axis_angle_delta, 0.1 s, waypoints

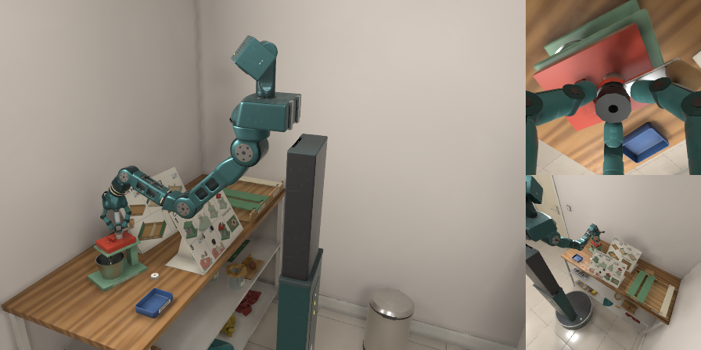R 641 7 1057, 1 0 -100, -98 -21 -1, 35, tips 0 -26 152, 23 13 152, -23 13 152. Base. Camera -343 1187 1861, 28 -89 -37, -95 -31 2

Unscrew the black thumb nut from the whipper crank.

position: 0.0 0.0 -0.1; rotation: -0.07 0.14 -0.99 1.2; gripper: 3.0; thumb: 0.0 0.3 0.0; index: -0.1 0.0 0.0; middle: 0.2 -0.2 0.0
base: 0.0 0.0 0.0
